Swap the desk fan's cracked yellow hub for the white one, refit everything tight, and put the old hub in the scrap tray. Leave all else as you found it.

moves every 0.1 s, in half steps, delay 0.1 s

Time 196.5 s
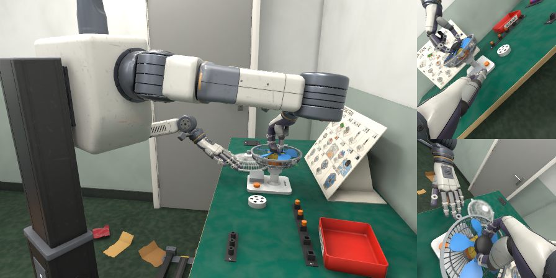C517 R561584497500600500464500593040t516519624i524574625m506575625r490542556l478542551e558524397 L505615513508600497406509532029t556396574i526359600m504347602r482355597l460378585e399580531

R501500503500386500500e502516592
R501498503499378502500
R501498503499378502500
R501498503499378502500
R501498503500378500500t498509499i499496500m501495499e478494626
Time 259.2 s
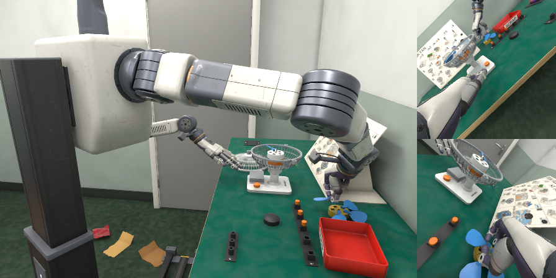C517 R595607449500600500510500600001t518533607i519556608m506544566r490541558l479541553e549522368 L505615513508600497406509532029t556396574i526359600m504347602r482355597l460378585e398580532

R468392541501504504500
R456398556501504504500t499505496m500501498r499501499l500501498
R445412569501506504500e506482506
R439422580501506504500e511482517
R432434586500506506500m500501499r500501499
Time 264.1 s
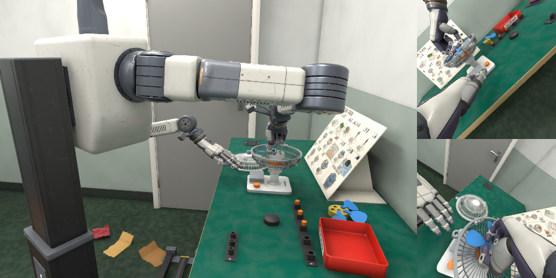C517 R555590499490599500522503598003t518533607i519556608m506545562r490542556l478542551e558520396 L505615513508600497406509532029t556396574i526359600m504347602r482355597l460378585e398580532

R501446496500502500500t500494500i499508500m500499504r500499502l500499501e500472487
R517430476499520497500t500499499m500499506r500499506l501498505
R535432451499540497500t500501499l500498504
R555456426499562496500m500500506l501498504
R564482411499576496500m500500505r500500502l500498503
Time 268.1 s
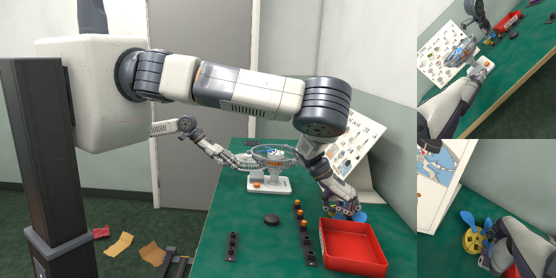C517 R599620440501600499591499459009t518530606i518565607m506543574r490540566l478539559e555527384 L505615513508600497406509532029t556396574i526359600m504347602r482355597l460378585e398580532

hold
Ri501495500
Rt499500500
Rt500496500i501495500
Rt500499499i500499499
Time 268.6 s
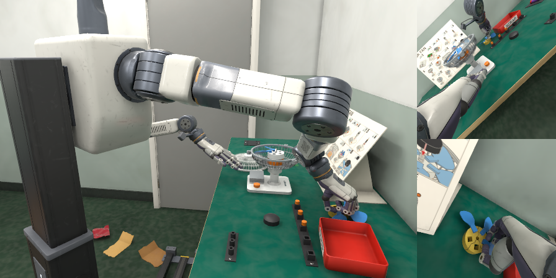C517 R599620440501600499591499459001t517534607i519558608m506543574r490540566l478539559e555527384 L505615513508600497406509532029t556396574i526359600m504347602r482355597l460378585e398580532

Rt501503498i500498498m500500498r500500499l501501499
Rm500500497r500500497l501501498
R500492500t500504499i500497499m500500497l501500497
R500484500t500504498i501496498m500500497r500500497l500500498
R500476500t500505498i501495498m500500497r500500497l500500498
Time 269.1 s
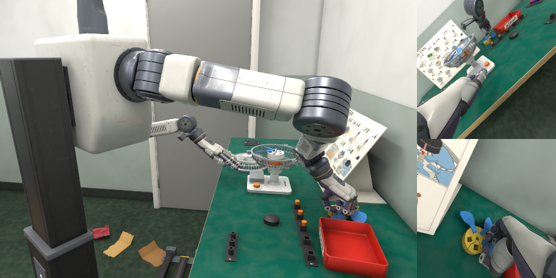C517 R599620440501600499591499459001t518534606i519557607m507543571r490540563l479539557e555527383 L505615513508600497406509532029t556396574i526359600m504347602r482355597l460378585e398580532

R500472500t500506497i501494497m500500497l500500498
R500458500i501493497m500500497r500500497l500501498
R499442504t500507497m500500497l500501498
R490420516502500501500m500500497r500501497l500501498
R477408528502502501500
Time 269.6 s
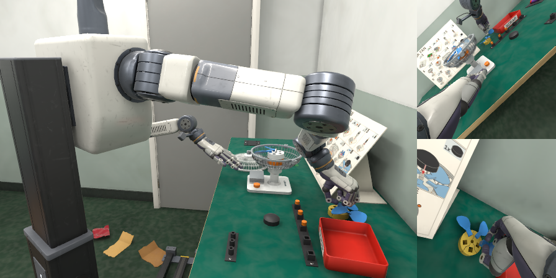C517 R599612440501600500591499459001t517534606i518557608m507543567r490540559l479540554e554524381 L505615513508600497406509532029t556396574i526359600m504347602r482355597l460378585e398580532

R462404546t501507496m500501498l500501498e504476506
R450410561503504499500m500501498r499501498e509480522
R441424574503504499500e514484543
R436434581504506499500e516486555
R432444586504506499500
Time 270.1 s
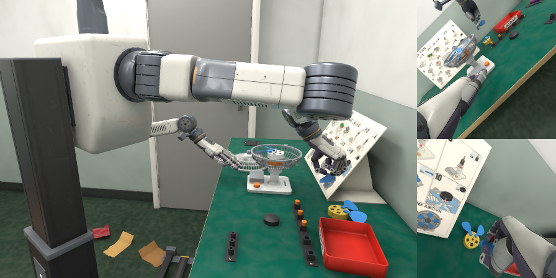C517 R589589453501600502590500456001t517534607i518557608m507544563r490542556l478541551e556519385 L505615513508600497406509532029t556396574i526359600m504347602r482355597l460378585e398580532

R430450587505506498500
R427458590505506498500
R426466592505506498500
R425476596505508498500e505502602
R425484594503508497500e500502604
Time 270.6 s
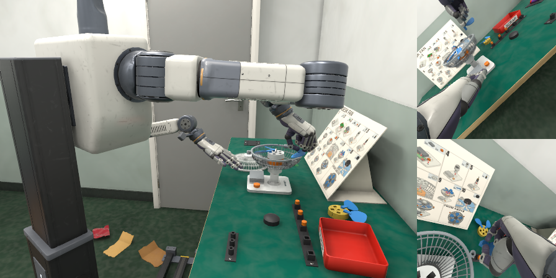C517 R572579474504600506588500452001t517534607i518557608m507544563r490542556l478541551e559519405 L505615513508600497406509532029t556396574i526359600m504347602r482355597l460378585e399580532

R430498587503506499500e493508600
R439512574503504499500e490514586 Le500502500
R461528548e491518554
R482534521503502499500e494518528
R496524505e498512506
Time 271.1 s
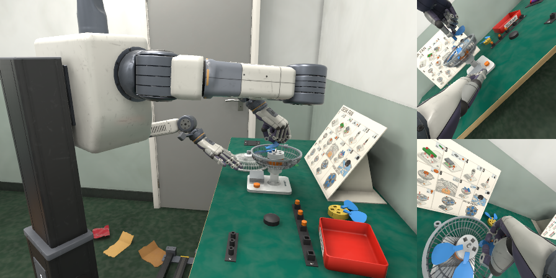C517 R559581491505600508586499448001t517534607i518557608m507544563r490542556l478541551e557522422 L505615513508600497406509532029t556396574i526359600m504347602r482355597l460378585e398580531

R500512500e499504502
hold
hold
hold
hold
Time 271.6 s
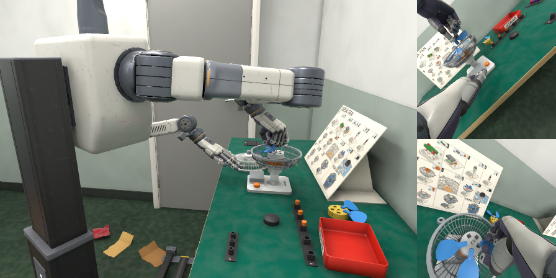C517 R558583492506599509585500448001t517534607i518557608m507544563r490542556l478541551e557522423 L505615513508600497406509532029t556396574i526359600m504347602r482355597l460378585e398580531

hold
hold
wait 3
R502506501496496501500
R503512499493494502500
R502518501493492502500
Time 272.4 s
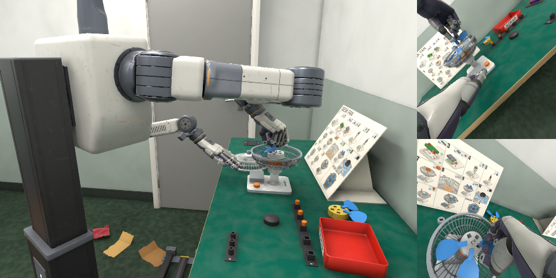C517 R559583491505600507586499449001t517534607i518557608m507544563r490542556l478541551e557522423 L505615513508600497406509532029t556396574i526359600m504347602r482355597l460378585e398580531

R502518501495494502500
R500512500496496501500
R500504500498498499500
hold
hold
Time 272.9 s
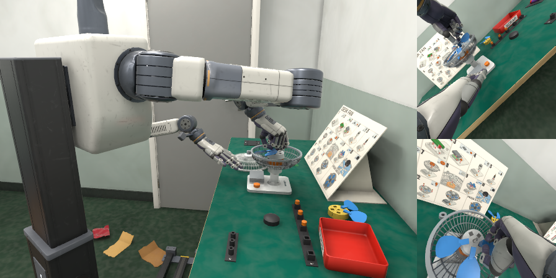C517 R559586491504600504588498452001t517534607i518557608m507544563r490542556l478541551e557523424 L505615513508600497406509532029t556396574i526359600m504347602r482355597l460378585e398580531

hold
R503502499
R503506499
R503510499
R500510500
R500510500
R500510500
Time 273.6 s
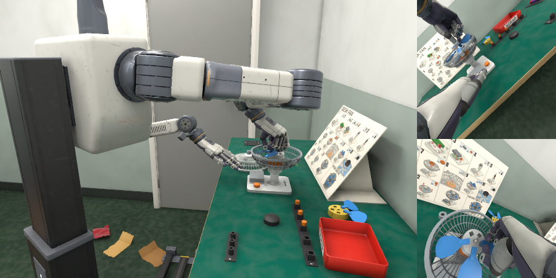C517 R559587491504600504588498452001t517534607i518557608m507544563r490542556l478541551e557524424 L505615513508600497406509532029t556396574i526359600m504347602r482355597l460378585e398580531

R500510500i502492496r500501499
R500510500
R498510499
hold
hold
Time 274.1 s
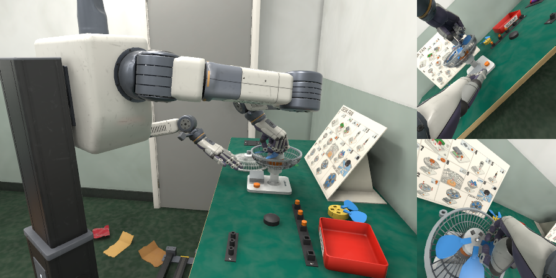C517 R559590491504600504588498452001t517534607i520556608m507544563r490543556l478541551e557525424 L505615513508600497406509532029t556396574i526359600m504347602r482355597l460378585e398580531

hold
R500498500t501505498i500495497
Rt500502499i500498499
Rt500499500i500501500
R502494501t500497500i500503500
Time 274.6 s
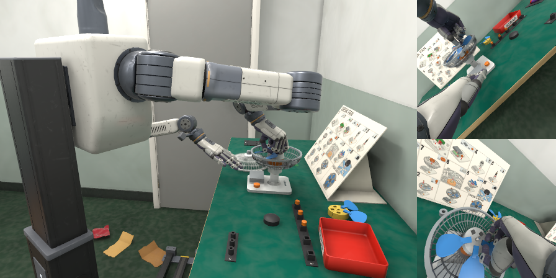C517 R559590491504600504588498452001t517534607i519556608m507544563r490543556l478541551e556525424 L505615513508600497406509532029t556396574i526359600m504347602r482355597l460378585e398580531

R502470501t500494501i500506500
R505444498500496500500t500496500i499507500m500499505r500499504l500499502
R524434475499480502500t500499500m500500506r500499503l501498505e513460447
R551444446497460501500m500500507r500498507l500499504e516452404
R576472421497442501500i499501500m500500506r500499504
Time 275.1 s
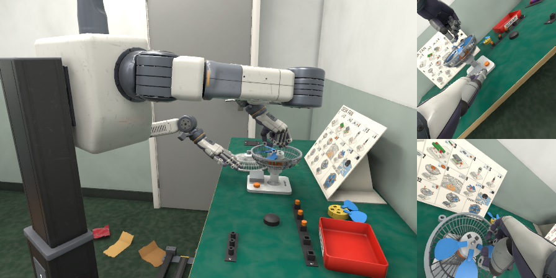C517 R560582490504600504590498456009t517529607i519563608m507544567r490542558l478540553e558521421 L505615513508600497406509532029t556396574i526359600m504347602r482355597l460378585e398580531

R585498412497432501500m500499505l500500502
R589516409497430501500r500500502
R588528411497430501500r500500502
R585538414497432501500r500500502l501500502
R585544414497432501500r500500502
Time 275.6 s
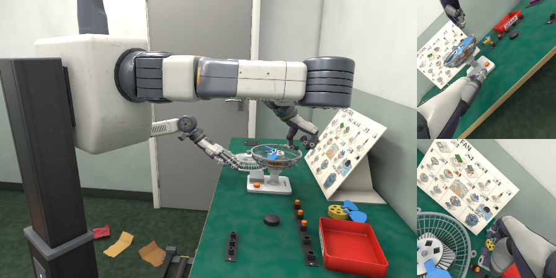C517 R579581471501600503600499506009t517530607i518564608m507543574r490541564l478540557e556516386 L505615513508600497406509532029t556396574i526359600m504347602r482355597l460378585e398580532

R582554415497434501500r500500502
R581562419498436499500l500500501
R574574425498440499500l500499501
R570582432501446498500
R557588444501456498500
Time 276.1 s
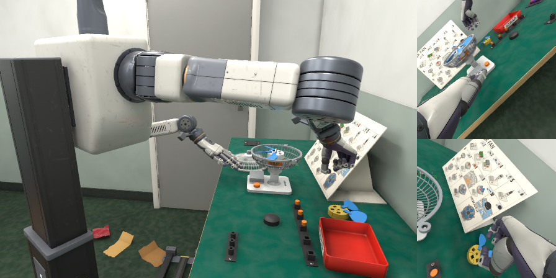C517 R597593451499600500583501555009t517530607i518564608m507543574r490540566l478539559e548517365 L505615513508600497406509532029t556396574i526359600m504347602r482355597l460378585e398580532

R544588456501468498500e509508516
R526574475499480497500
R515556488499490497500
R503532497
hold
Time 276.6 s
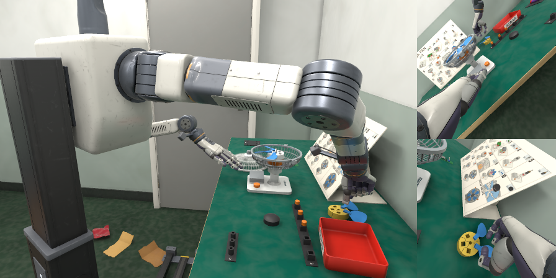C517 R607612442500600500568500574009t517530607i518564608m507543574r490540566l478539560e550520369 L505615513508600497406509532029t556396574i526359600m504347602r482355597l460378585e398580532

hold
hold
hold
hold
hold
R498510499
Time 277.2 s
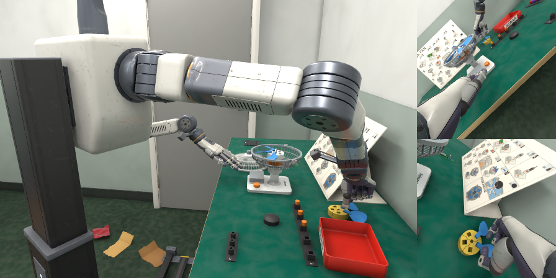C517 R607613442500600500568500574009t517530607i518564608m507543574r490540566l478539560e550520369 L505615513508600497406509532029t556396574i526359600m504347602r482355597l460378585e399580532

R497522501
R497532501501500503500
R500532500
R500526500
R500520500
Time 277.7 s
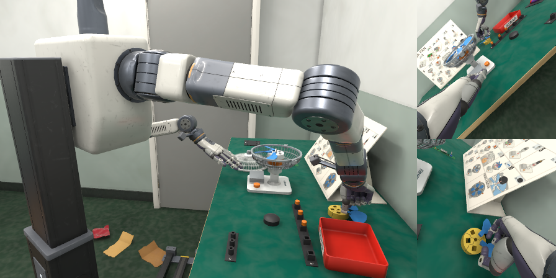C517 R606619442499600500568501574009t517530607i518564608m507543574r490540566l478539560e551522371 L505615513508600497406509532029t556396574i526359600m504347602r482355597l460378585e399580532

R500510500
hold
hold
Rt500505500i500495500
hold
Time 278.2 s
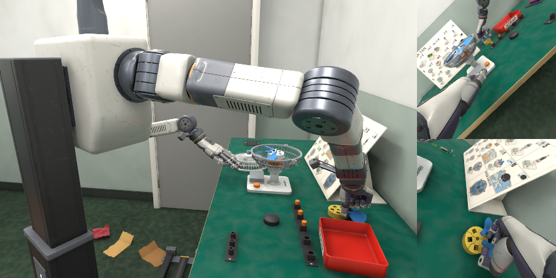C517 R606620442499600500568500574007t517531607i518563608m507543574r490540566l478539560e551522372 L505615513508600497406509532029t556396574i526359600m504347602r482355597l460378585e399580532

Ri500495500
Rt500498499i501495500
Ri501495500
Ri501495500
Ri500499500
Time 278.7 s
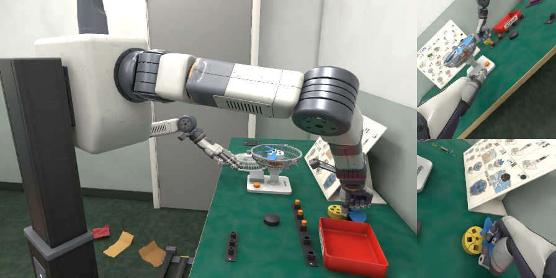C517 R606620442499600500568500574003t517531606i519555608m507543574r490540566l478539560e551522372 L505615513508600497406509532029t556396574i526359600m504347602r482355597l460378585e398580532

Rt500503499i500498498m500501499r500500499l500500499
R500500500t500504499m500500498r500500497l501501498
R500494500t500505499i500497498m500500497l501500497
R500484500i501495498m500500497r500500497l501500497
R502476501t500504498i501493497m500500497r500500497l500500498
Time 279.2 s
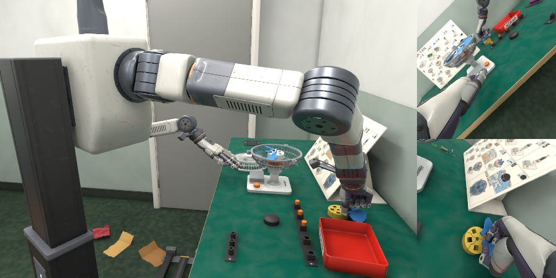C517 R606620442499600500568500574001t517533607i519556608m507543571r490540563l479539557e551522372 L505615513508600497406509532029t556396574i526359600m504347602r482355597l460378585e398580532

R500472500t501505497m500500497r500500497l500500498
R500460500t501506497i502492496m500500497r500500497l500501498
R499444504t501507496i502491495m500500497r500500497l501501498
R490424516
R476410530500502500500m500500497r500501498l500501498
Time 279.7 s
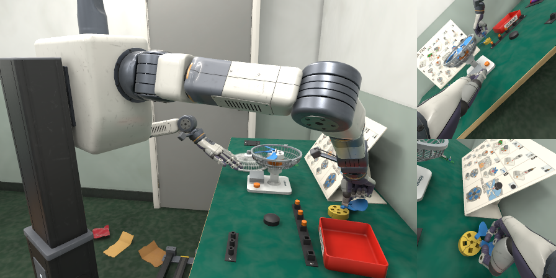C517 R606610443499600500568500574001t518533607i519555608m507544567r490540559l479540554e550520368 L505615513508600497406509532029t556396574i526359600m504347602r482355597l460378585e398580532

R461408548501502503500
R450414562503502503500
R442426572503502503500i501492496m500501498r500501498l500501499
R437434579503502503500e513488517
R436442583502504505500e517488530
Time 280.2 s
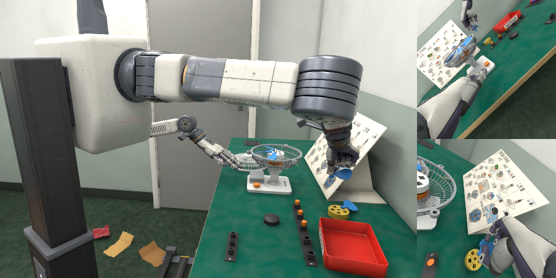C517 R594589457498600502569500572001t518533607i520555609m507544563r490542556l478542551e548516365 L505615513508600497406509532029t556396574i526359600m504347602r482355597l460378585e399580532

R432448586504504506500t500507496i501492495r499501499e520488539
R430458587
R427462590505502504500
R426470592505502504500
R426478592505504504500
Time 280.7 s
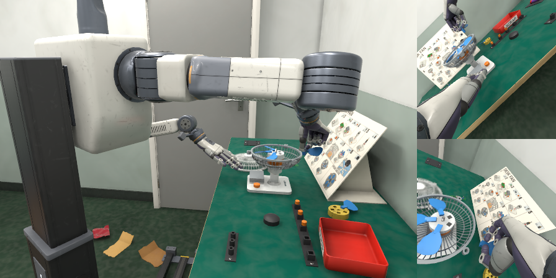C517 R578579478494600506571500571001t518533607i520555609m507545563r490542556l478542551e554515376 L505615513508600497406509532029t556396574i526359600m504347602r482355597l460378585e398580531

R433494584503504503500
R444510571503502503500e519500571
R464524546
R481530523
R494524504
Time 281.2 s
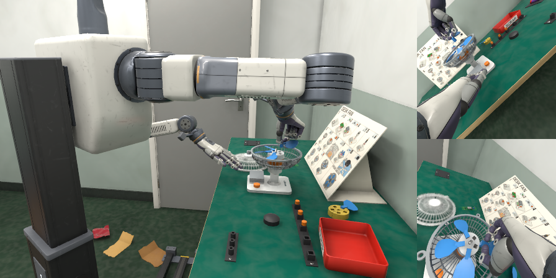C517 R567581493493599508572500569001t518533607i520555609m507545563r490542556l478542551e557515390 L505615513508600497406509532029t556396574i526359600m504347602r482355597l460378585e398580531

hold
hold
hold
hold
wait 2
R502504501501504504500
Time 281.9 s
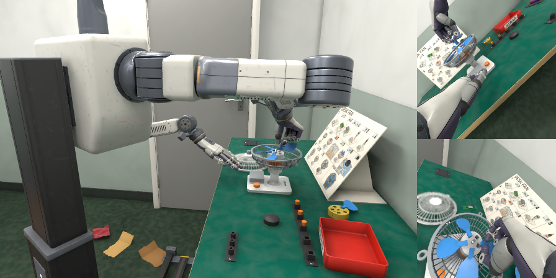C517 R566583493493599508572500569001t518533607i520555609m507545563r490542556l478542551e557516390 L505615513508600497406509532029t556396574i526359600m504347602r482355597l460378585e398580532

R502508501504506508500
R504512501504510512500
R504512501506510513500
R504512501505508510500
R502512501504506508500
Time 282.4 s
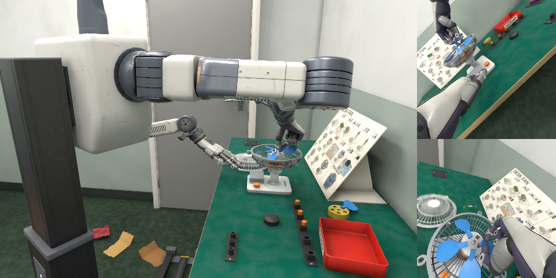C517 R567585493485598512576504565001t518533607i520555609m507545563r490542556l478542551e557517390 L505615513508600497406509532029t556396574i526359600m504347602r482355597l460378585e398580531

R502510501
hold
hold
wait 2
R500502500
R500506500
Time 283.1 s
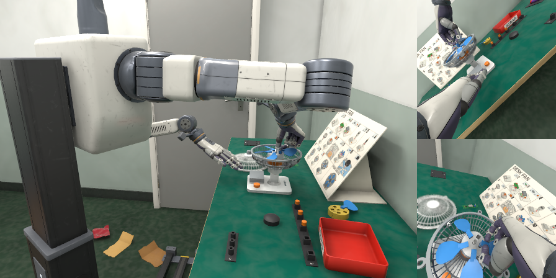C517 R567586493484598513577505564001t518533607i520555609m507545563r490542556l478542551e557518390 L505615513508600497406509532029t556396574i526359600m504347602r482355597l460378585e398580531

R500510500
R500512500
R498512499
R498510499
R500510500
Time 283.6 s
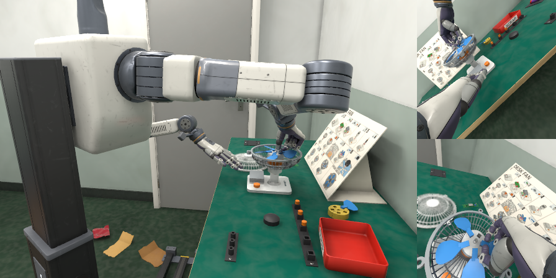C517 R567589493484598513577505564001t518533607i520555609m507545563r490542556l478542551e557518390 L505615513508600497406509532029t556396574i526359600m504347602r482355597l460378585e398580531

R500510500
hold
hold
hold
Rt500506497i500494497
R500498500t500502499i500498499
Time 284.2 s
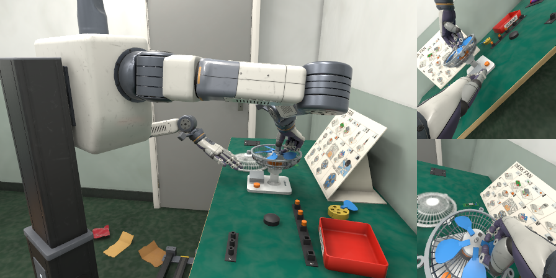C517 R567590493484598513577505564001t518533607i520555609m507545563r490542556l478542551e557519391 L505615513508600497406509532029t556396574i526359600m504347602r482355597l460378585e398580531

Rt500499500i500501500
R500494500t500496501i500503500
R500470500t500494501i500506500
R503444497500496500500t500496499i499509499m500499505r500500503l501498503
R519430482499482497500t500500499i499506499m500498507r500499504l500499503
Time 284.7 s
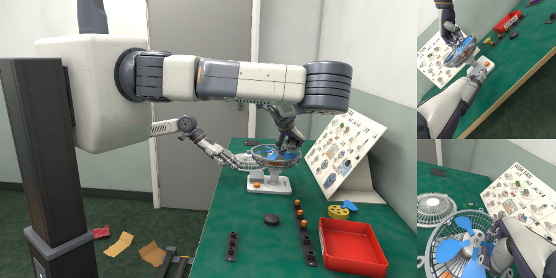C517 R567589493484598513577505564007t518530608i519558609m507545563r490542556l478542551e557519390 L505615513508600497406509532029t556396574i526359600m504347602r482355597l460378585e398580531

R538440461498464495500m500498507r500498507l501498506
R555466443496448494500m499500506r500500504l500499503
R562492435496438492500i499500500m499501505r500500504l500500503
R565512432496436492500r500500502l500500502
R565518432499434491500r500500502l501499502
